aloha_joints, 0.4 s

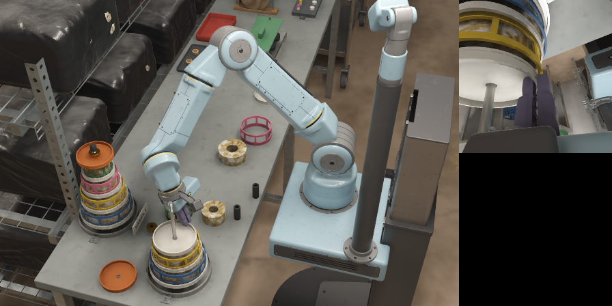R joints -7 36 41 110 -26 60 50, 385 293 149, -30 7 -95, -26 -97 1, 2. Torso joints 515. Base. Camera -85 1289 1382, 24 -70 -68, -95 -30 -3
[-0.121, 0.633, 0.708, 1.923, -0.460, 1.051, 0.866, 0.03, 0.515, 0.000, 0.000, 0.000]

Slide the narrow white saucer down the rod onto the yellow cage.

[-0.126, 0.636, 0.707, 1.918, -0.461, 1.053, 0.868, 0.24, 0.515, 0.000, 0.000, 0.000]
